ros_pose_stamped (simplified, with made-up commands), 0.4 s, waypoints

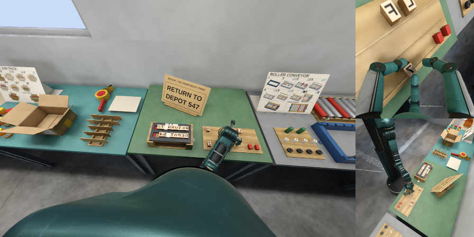R 489 -219 862, 7 -54 -84, -80 -53 27, 40, tips 0 -28 152, 24 14 152, -24 14 152. Base. Camera 101 20 1554, 57 16 -81, 27 -96 0
pose: {position: {x: 0.4895, y: -0.2189, z: 0.8622}, orientation: {x: 0.860, y: -0.423, z: 0.159, w: 0.235}}
gripper: {position: 0.0397}
thumb: {thumb_x: 0.0000, thumb_y: -0.0281, thumb_z: 0.1521}
index: {index_x: 0.0243, index_y: 0.0140, index_z: 0.1524}
middle: {middle_x: -0.0245, middle_y: 0.0141, middle_z: 0.1520}
base: {forward: 0.0000, left: 0.0000, turn_left: 0.000}

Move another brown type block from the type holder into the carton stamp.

pose: {position: {x: 0.4896, y: -0.2187, z: 0.8625}, orientation: {x: 0.859, y: -0.425, z: 0.158, w: 0.239}}
gripper: {position: 0.0313}
thumb: {thumb_x: 0.0000, thumb_y: -0.0241, thumb_z: 0.1521}
index: {index_x: 0.0203, index_y: 0.0120, index_z: 0.1524}
middle: {middle_x: -0.0215, middle_y: 0.0121, middle_z: 0.1520}
base: {forward: 0.0000, left: 0.0000, turn_left: -0.001}
